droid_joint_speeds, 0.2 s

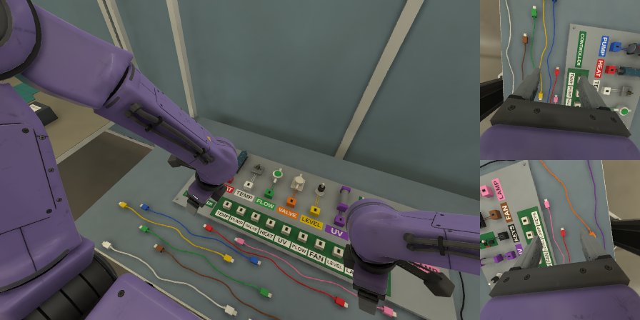R joints 136 25 47 130 -42 -87 20, 342 -159 185, -2 -36 -93, -100 6 0, 74. L joints 161 13 12 136 -42 -53 -25, 363 276 186, 2 34 -94, 100 -6 0, 74. Torso joints 736. Base. Camera 121 35 692, 61 30 -73, 45 -89 0

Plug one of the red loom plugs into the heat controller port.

[-0.26, -0.72, -0.11, -0.35, 0.13, -0.12, 0.22, 0.62, -0.27, -0.29, 0.04, -0.05, -0.16, 0.18, 0.22, 0.62, 0.000, 0.000, 0.000, 0.00]
